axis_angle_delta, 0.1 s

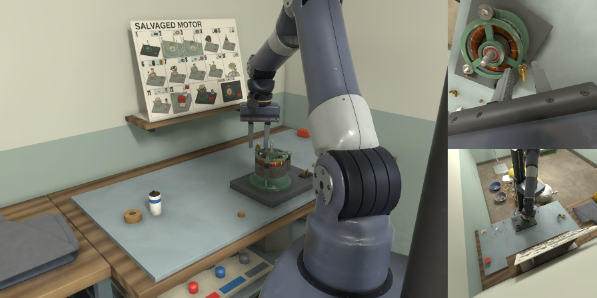R 397 -366 143, 1 1 -100, 89 46 1, 32. Base. Camera -24 585 514, 46 -82 -35, -87 -49 0

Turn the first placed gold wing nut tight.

position: 0.1 0.0 0.0; gripper: 0.0
base: 0.0 0.0 0.0
